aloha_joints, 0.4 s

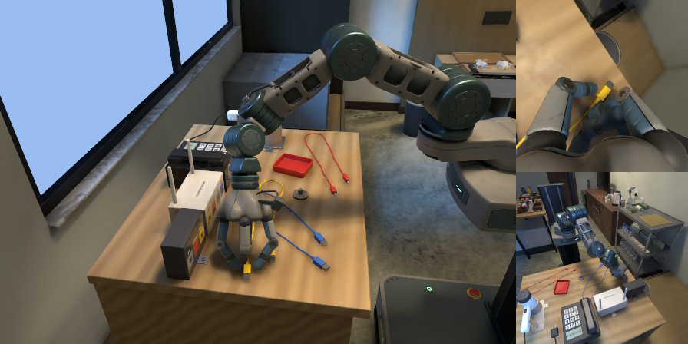R joints -13 0 58 77 -38 36 30, 639 317 18, -7 50 -86, 99 16 1, 25, tips 0 -24 157, -16 0 127, 0 20 157, 23 0 96. Torso joints 565. Camera 493 912 638, 16 -83 -54, -99 -17 -3
[-0.234, 0.006, 1.007, 1.336, -0.671, 0.633, 0.521, 0.15, 0.000, -0.024, 0.157, -0.016, 0.000, 0.127, 0.000, 0.020, 0.157, 0.023, 0.000, 0.096, 0.565]

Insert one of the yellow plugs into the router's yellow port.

[-0.235, 0.006, 1.013, 1.332, -0.668, 0.631, 0.520, 0.00, 0.000, -0.008, 0.157, -0.019, 0.000, 0.123, 0.000, 0.007, 0.154, 0.024, 0.000, 0.098, 0.564]
